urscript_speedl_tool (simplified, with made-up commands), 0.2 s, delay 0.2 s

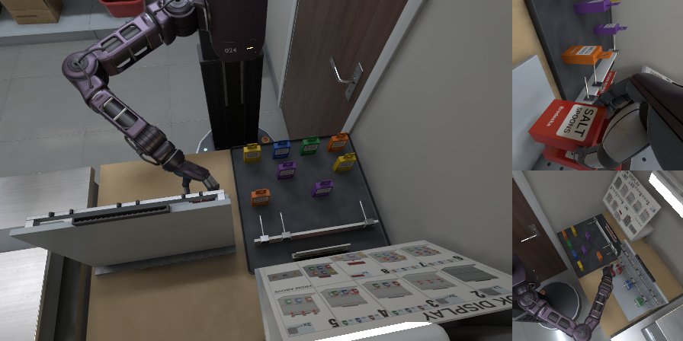R -123 757 308, 12 74 -66, 99 0 17, 48, tips 12 10 104, 18 70 105, 3 71 105, -10 65 102, -23 66 92. Base. Camera 1768, 3 89 46, 100 -4 0

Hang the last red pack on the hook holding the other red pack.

speedl(in_tool([-0.021, 0.002, 0.040, 0.00, 0.00, 0.00]), a=5)
rq_move(148)
set_thumb([0.000, 0.000, 0.000])
set_index([0.000, 0.000, 0.000])
set_middle([0.000, 0.000, 0.000])
set_ring([0.000, 0.000, 0.000])
set_little([0.000, 0.000, 0.000])
set_base([0.000, 0.000, 0.00])
